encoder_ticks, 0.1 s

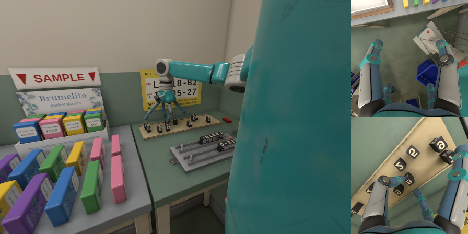R joints 26 62 -15 78 64 -96 37, 445 -551 56, 0 1 -100, 83 -56 -1, 28, tips 0 -21 123, 96 0 108, 0 21 123, -93 0 111. L joints 89 55 -49 111 -71 110 -10, 378 179 345, 0 0 -100, 0 -100 0, 126, tips 0 73 123, 73 0 123, 0 -73 123, -73 0 123. Torso joints 502. Base. Head -60 22. Camera 123 -80 284, 47 -80 -37, -86 -50 0
2348,2754,1882,2931,2782,954,2474,28,0,-21,123,96,0,108,0,21,123,-93,0,111,3061,2670,1487,3311,1239,3303,1936,126,0,73,123,73,0,123,0,-73,123,-73,0,123,502,0,0,2048,1369,2296

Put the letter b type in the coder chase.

2342,2747,1880,2923,2776,966,2476,28,0,-21,123,95,0,109,0,21,123,-96,0,108,3061,2671,1487,3312,1239,3303,1936,126,0,73,123,73,0,123,0,-73,123,-73,0,123,502,0,0,2048,1370,2297
